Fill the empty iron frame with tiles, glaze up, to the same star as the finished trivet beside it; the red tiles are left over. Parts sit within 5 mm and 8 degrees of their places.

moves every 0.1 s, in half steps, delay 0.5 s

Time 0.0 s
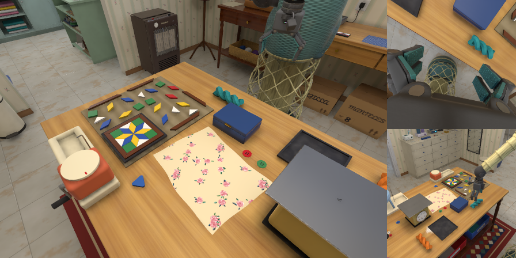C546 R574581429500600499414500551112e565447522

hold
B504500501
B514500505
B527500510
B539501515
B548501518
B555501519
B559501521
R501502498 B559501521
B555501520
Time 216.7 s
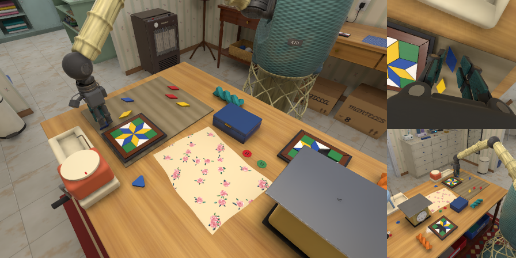C546 R399633398499600500429499571037e455512485

R503516500
R503518500
R503516500
R502508501
R502502501500500500485
hold
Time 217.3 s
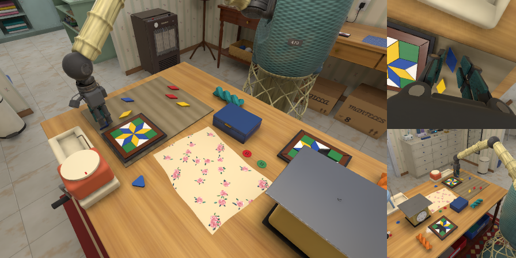C546 R400634398499600500429499570037e455512484

R501498498
hold
R503496500
R502486501499500502494
R504474501
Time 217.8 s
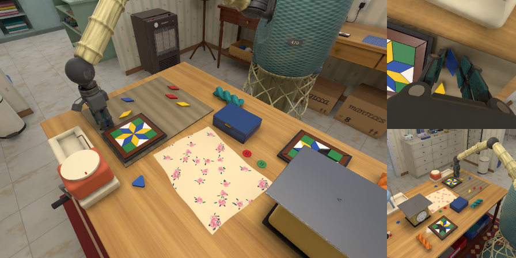C546 R400637398499600500428499570034e454514483

R520464497500500500500
R537460493
R561452487e516454509
R583446484e523444509
R601450479e532438501
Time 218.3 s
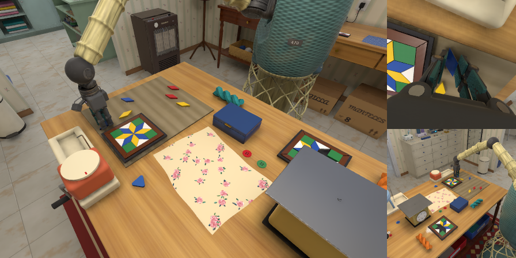C546 R400636398499600500428499570027e455513484

R612462478e536442491
R620476478501502498500e538446485
R621486479e538452478
R623492480e540458472
R623496480e542460469
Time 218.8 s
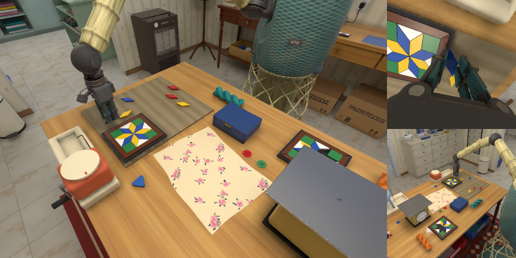C546 R412625395498600499429499570027e459502486

R623498480e545464466
R623498480e547464462
R623498483501502498500e551466460
R623498483e553468457
R623500483e556472457
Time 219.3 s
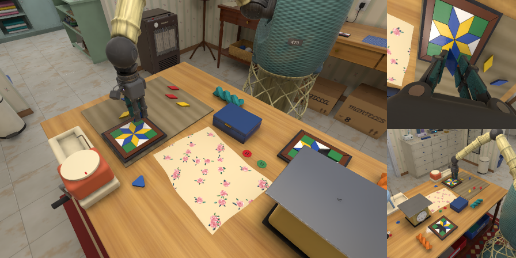C546 R445619389498600500429499571027e470487481

R622500482e559474456
R620498481e561476453
R621498479e564478452
R622500475500502500500e568482450
R620500473e568488450
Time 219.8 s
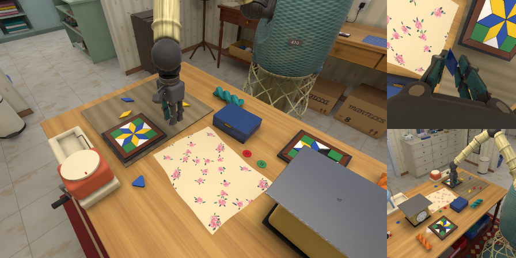C546 R479618384499600500430499571027e484476470

R617498471
R618500469
R619500465
R617500464e569502456
R616500463e565506458
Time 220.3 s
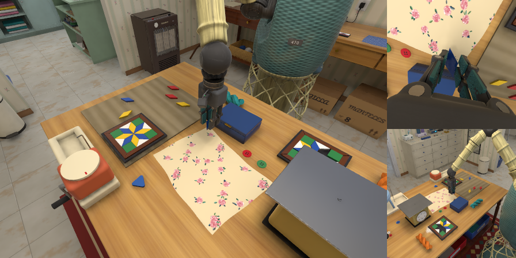C546 R512618378498600500430499572027e503469456

R614500462e569508459
R616502458498502499500e573512457
R616508458
R612516458
R609526458
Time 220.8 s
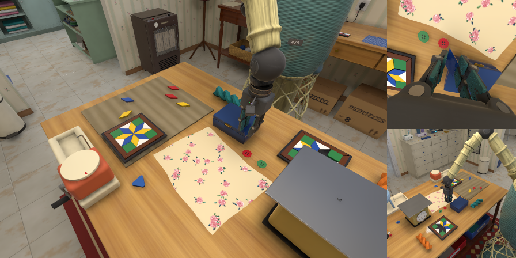C546 R545619369498600500430499572027e525468442

R599540463e564542452
R583548466
R563544474
R546532481
R528520488
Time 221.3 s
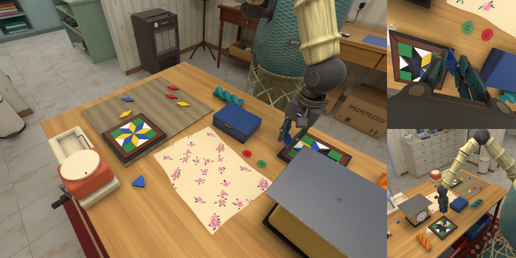C546 R577620358499600500431499572027e547472429

R515512493
R504506498
hold
hold
R500500500
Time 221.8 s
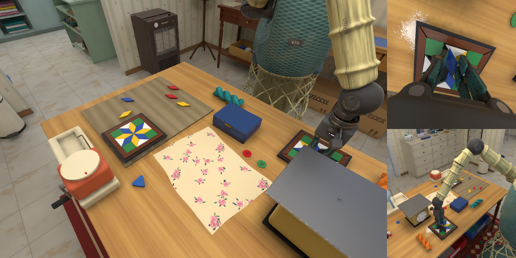C546 R599632350499600500431499572027e562482418

hold
R499502502
R497502500
hold
hold
R502500501500502500500
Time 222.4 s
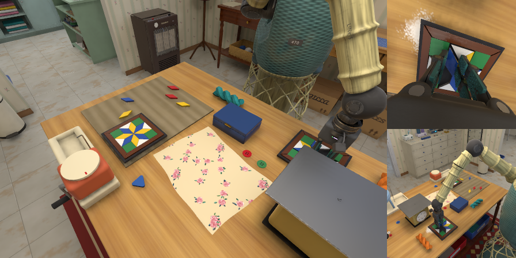C546 R601633349499600500431500572027e564484417

hold
R500500500
R500504500
R500508500
R500508500
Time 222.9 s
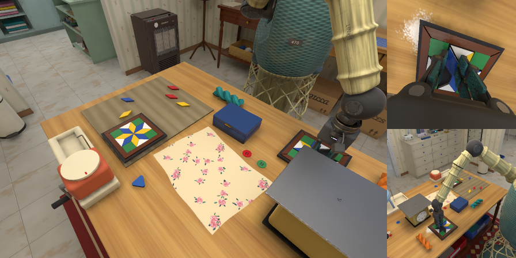C546 R600634349499600500431500572027e564484417

R498506499
R495506496
R494504495
hold
hold
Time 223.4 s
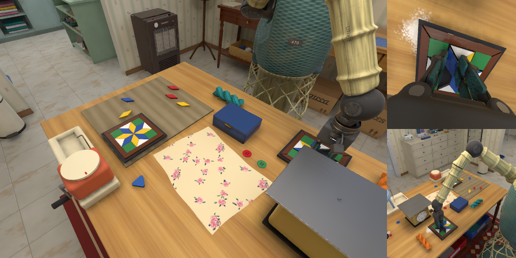C546 R601635349499600500432500573027e564485417

hold
hold
R500500500500500497510
R500500500500500497506
R499500502500500500500
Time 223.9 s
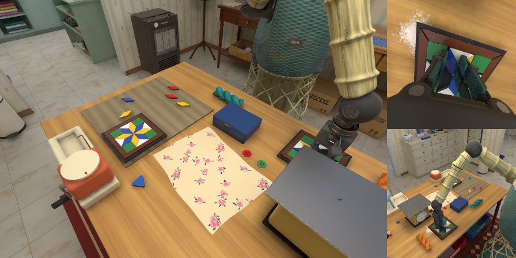C546 R599636348499600500432500573027e564486416

hold
R502498501
R500488500
R497476500500500500504
R486466505500498500500
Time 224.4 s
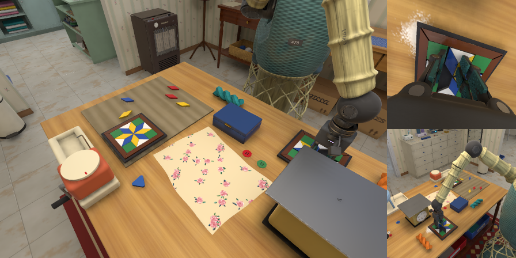C546 R599636348500600499432501573033e563486416

R472464512e468474521
R453464520500496500500e453470528
R437462526500494500500
R424464534500492500500
R415466535502492501500
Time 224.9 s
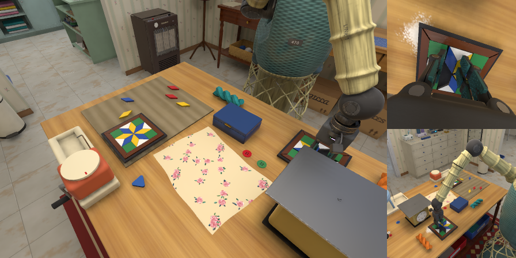C546 R599633348500600499431500573037e563484417

R410474536502494501500e426474541
R407482536500494500500
R406490538500492500500
R409494538502492501500
R409496538502492501500e433492538
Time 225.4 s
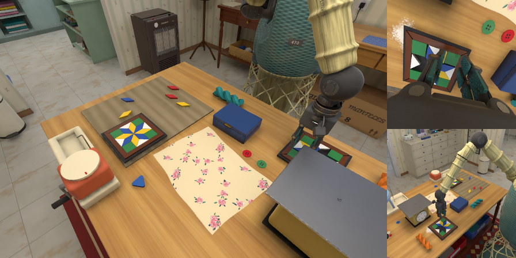C546 R583622355500600499428501569037e550475426

R407498536502492501500e429496540
R403500539502494501500e431498541
R407500536500494500500
R407500536500492500500
R405498535502492501500
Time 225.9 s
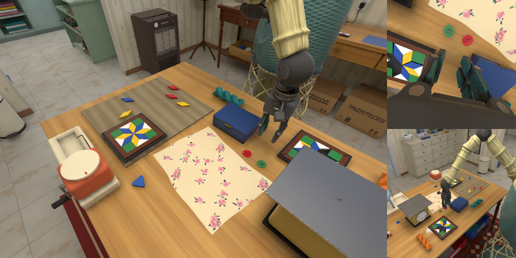C546 R557619365500600499423500564037e531469437

R405498533502494501500e438506549
R406500531499494502500e436510550
R404500534500492503500e438510552
R405500533502492501500
R406500531500492500500
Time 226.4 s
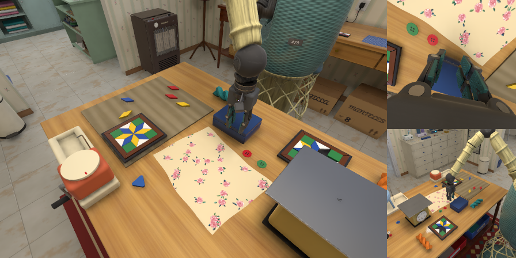C546 R530619376500600499418501558037e511469449

R405500530499492502500
R405498530500494503500e447518553
R405498530502494501500
R405500530500492500500
R405500530500492500500
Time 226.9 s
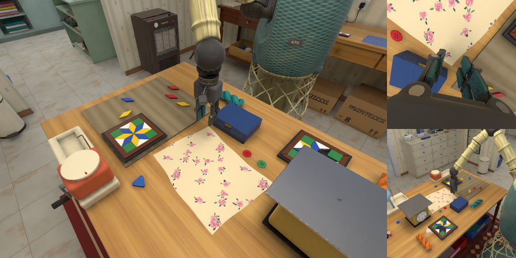C546 R504619385500600500415500552037e493472464

R406500531502492501500e456526550
R405500530500492503500e458528551
R405502530499494502500e462528549
R406504531499494502500e464528546
R406506531500492503500e464532543
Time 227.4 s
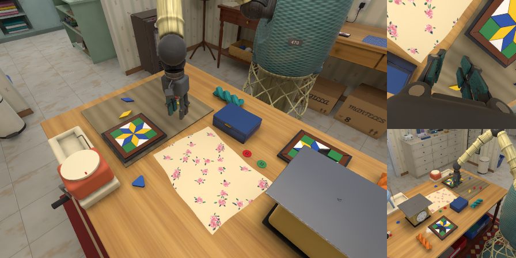C546 R476619394500600499411500546037e478477480

R409510530502492501500
R409520530500494500500
R410528529499494502500e468544527
R421536527500494503500e472544519
R432538525500494503500
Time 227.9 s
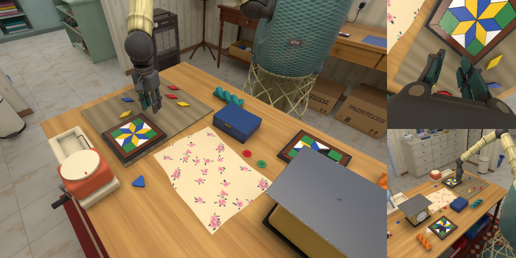C546 R449619403500600499408500539037e466485495

R448534517499494502500
R462526512
R477518508
R489512505502498501500
R497504500
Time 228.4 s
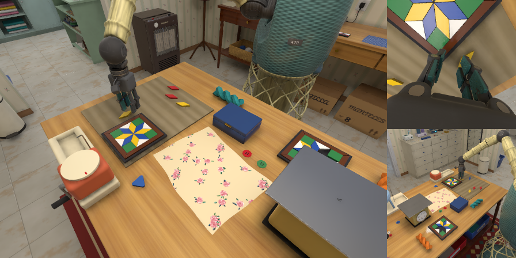C546 R425627411499600500406500533037e457497503

hold
hold
hold
hold
hold
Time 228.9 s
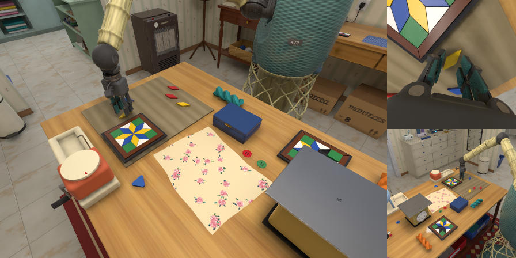C546 R417633414499600500405499531037e453504504

hold
R503496500
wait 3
R503508500
R503518500
R500520500
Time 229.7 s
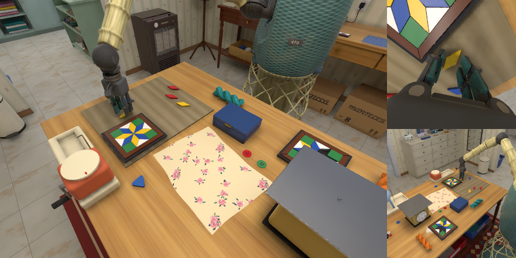C546 R417633414499600500405499531037e453503504

R500514500
R502508501
R503502500498502499485
R503500500
R502500501500500500500
hold
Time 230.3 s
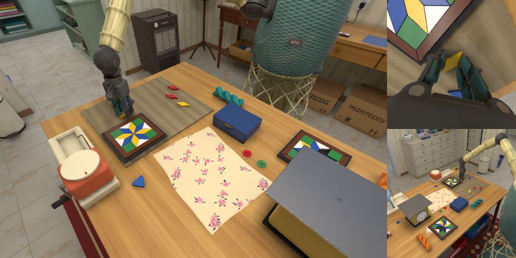C546 R417636414499600500405499531037e453505502

R500498500
R500488500500500500494e500498507
R504476498e502492511
R519464494500496500500e507480510
R537458490502494501500e512472504
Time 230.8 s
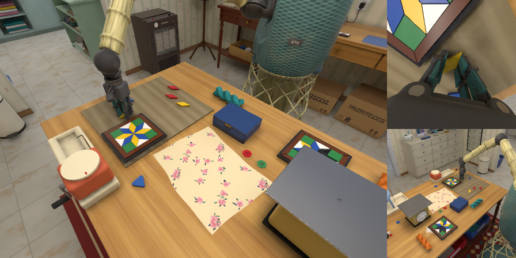C546 R417637414500600499405500531027e453505502

R558450481502490501500
R576448473500486500500
R592454468500484500500e525458489
R605462465500484500500e526464482
R610476464501482498500
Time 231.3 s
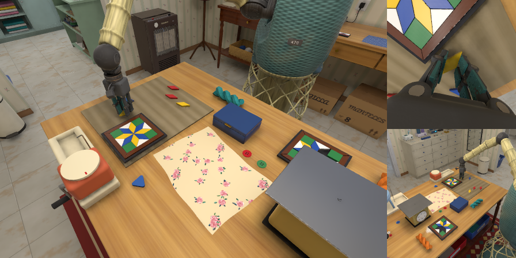C546 R420632413499600499404500530027e453503504

R614484462500482497500
R614492462500482497500e527474456
R613494463500482500500e527480453
R613498463500482500500e529482449
R614500462500482497500e533484445
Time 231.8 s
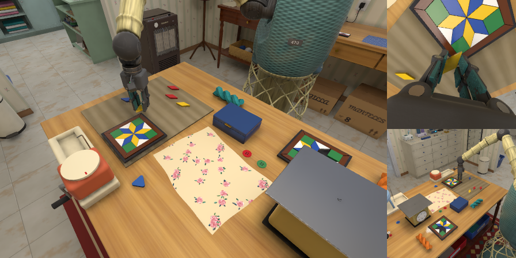C546 R443620405498600499401498516027e460492501

R614500462500482497500e535484444
R613498463498482499500e538486441
R613498463498482499500e541488440
R611500462500482500500e543490437
R614500462501482498500e546492437
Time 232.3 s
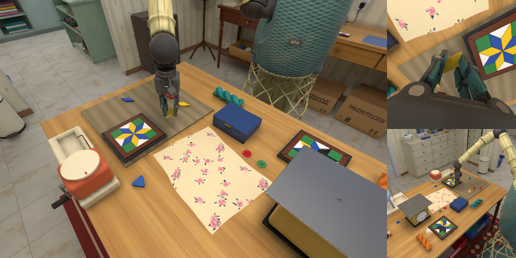C546 R475618394499600499400499498027e469484488

R614498462500482497500e547494438
R611498462498482499500e549496439
R611498462498482499500e552498439
R614500462498484499500e553502437
R613500460498484499500
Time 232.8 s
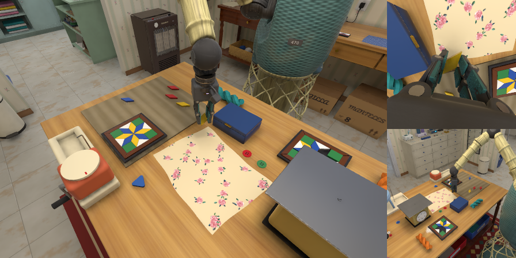C546 R506618383499600499402499481027e481480471

R613500460501482498500
R613500460501482498500e558510441
R613500460498482499500e558512443
R610502461498482499500e561514446
R613504460498482499500e564518445
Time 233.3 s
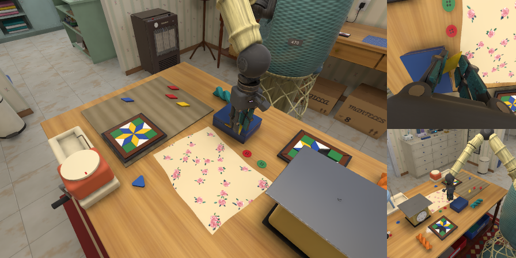C546 R538618373499600499406499465027e496478453

R613508460498482499500e564524445
R610516461498482499500e568528443
R604528462498482499500e568536443
R593540466498484499500e564542445
R583548471498486499500e559546449
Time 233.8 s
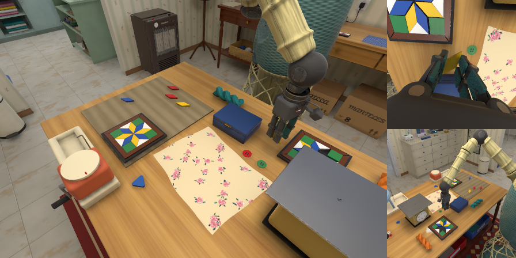C546 R569619362500600499414499449027e513481436

R564544477498488499500e546540460
R544534483498492499500e534532470
R527522490498496499500e520520482
R514512495500498500500
R504506498
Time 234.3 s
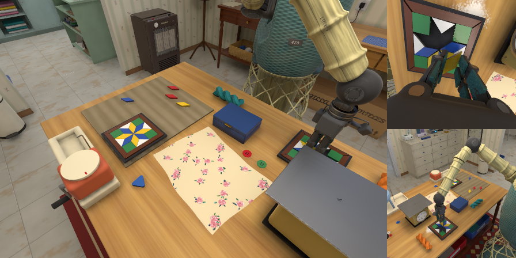C546 R598626351500600499423499436027e532490420

hold
hold
hold
hold
hold
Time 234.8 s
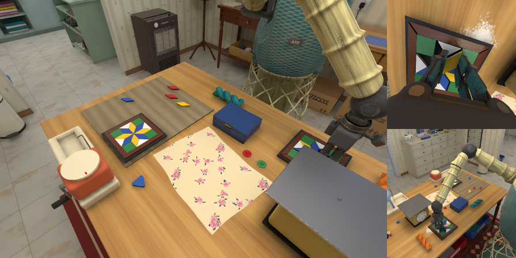C546 R607633348500600499427499432027e541497412

hold
R499500502
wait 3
R501500498
R502502497
R502504497
R501504498
R500506500
R500508500
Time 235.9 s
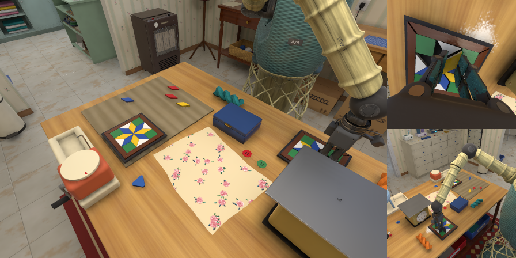C546 R607634348500600499427499432027e541498412

R498508499
R498506499
hold
R500500500
hold
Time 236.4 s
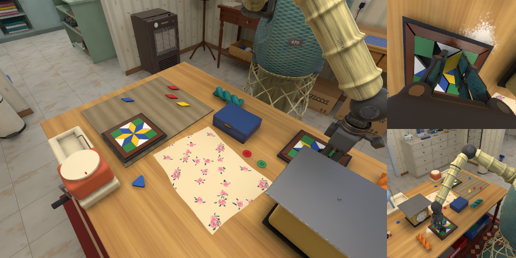C546 R607635347500600499427500432027e541499412

hold
R500500500500500500510
R500500500500500500507
hold
hold
R500492500
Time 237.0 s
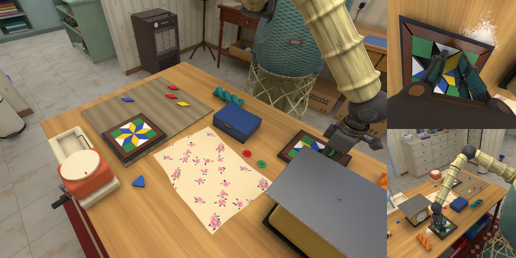C546 R607636347500600499427500432027e542499411

R500482500
R493474503500500500503
R481470509
R461452516e458468531
R439424523500498500500e436452550
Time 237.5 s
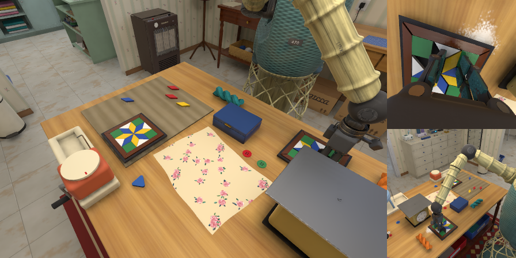C546 R607636347500600499427500432034e542500411

R423426528e428450559
R413462536500498500500e429468550
R407494536502498501500e428484544
R408502535502498501500e431492541
R407502536502496501500
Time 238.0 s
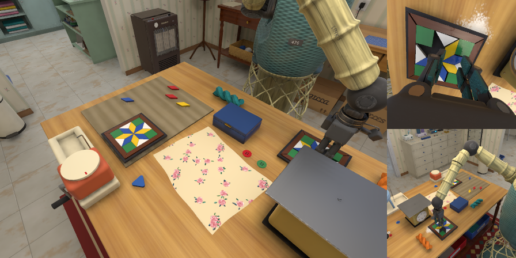C546 R600626350500600499427499432037e537494416

R407498536
R410498536500498500500
R410500536500498500500e433498552
R411500534502498501500e434504551
R421500531502498501500e444502546
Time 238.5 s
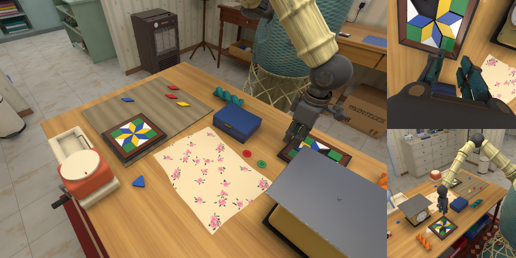C546 R576619359500600498429499430037e517485430

R435500525
R452500519
R469500512502498501500
R483500507
R490500503
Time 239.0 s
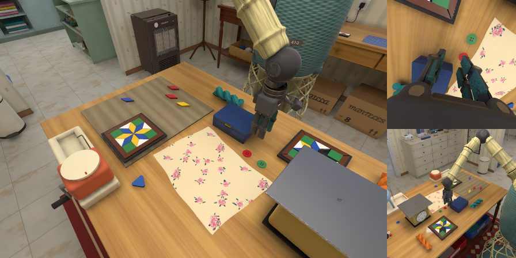C546 R550618369500600499430499428037e498484444

hold
hold
hold
Re513488499
Re542466493
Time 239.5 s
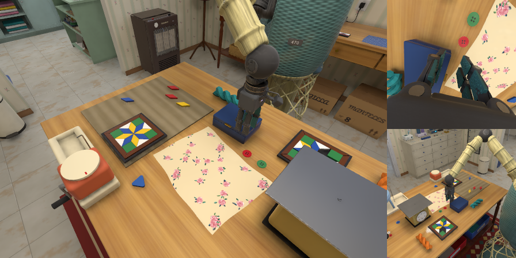C546 R540619373500600499431500427037e491484452

Re564450487
Re571450484
Re572454486
Re574460487
Re571464487
Re568468488
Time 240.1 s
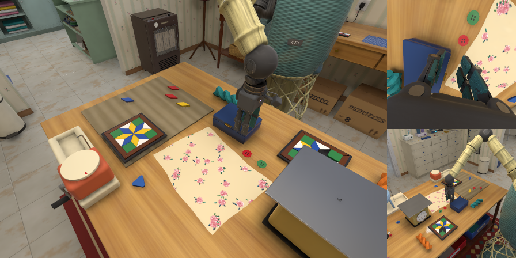C546 R540619373500600499431500427037e495481451

Re567472486
Re567476486
Re564480487
Re563482488
Re561486490
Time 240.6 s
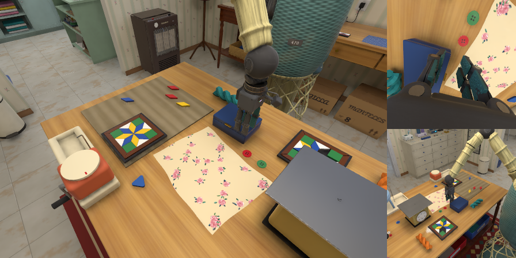C546 R540619373500600499431500427037e514469447

Re545490493
hold
hold
R497500500
R487500508
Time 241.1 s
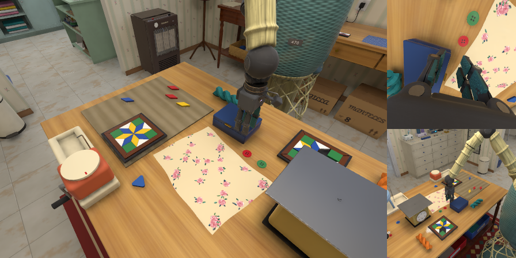C546 R540619373500600499431500427037e532463443

R471500516
R448500527498500499500
R431500537498498499500
R418500545
R409500548502498501500
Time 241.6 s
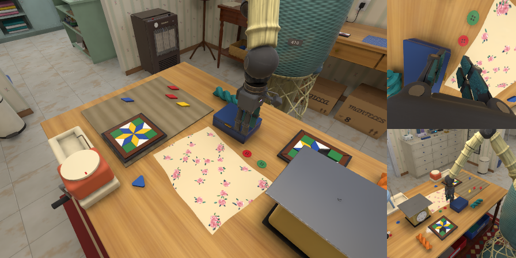C546 R540619373500600499431500427037e537462442

R408500549502496501500
R408500549
R408498549500498500500
R408498549
R408498549500498503500
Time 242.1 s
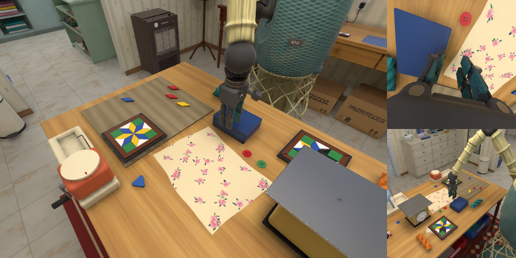C546 R524619381501600499432499427037e526461449

R408500549500496503500
R409500548
R409498548500498500500
R409498548
R409500548502498501500
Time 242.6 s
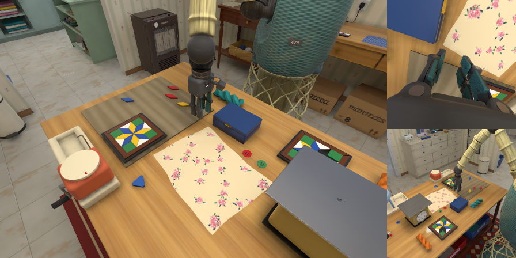C546 R499619395501600499434500425037e508461463

R408500549500496503500
R406500548
R408500549502498501500
R409502548502498501500
R409506548502496501500
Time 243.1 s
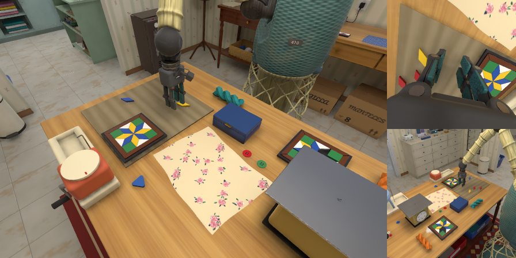C546 R475618408501600499436499423037e492464479

R409510548
R412518547499498502500
R413526546499498502500
R421532541
R431536537502498501500
